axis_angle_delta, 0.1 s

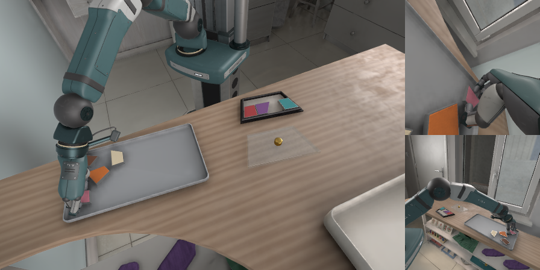R 761 177 10, 21 -26 -94, 79 61 1, 18, tips 17 23 107, 17 68 108, 6 44 70. Base. Camera 735 601 530, -46 -42 -78, -58 81 -9

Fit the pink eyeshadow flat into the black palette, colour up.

position: 0.1 0.1 -0.1; rotation: 0.54 0.33 -0.77 14.6; gripper: 1.5; thumb: 0.0 0.1 -0.1; index: 0.0 -0.2 -0.1; middle: 0.0 0.0 -0.2
base: 0.0 0.0 0.0
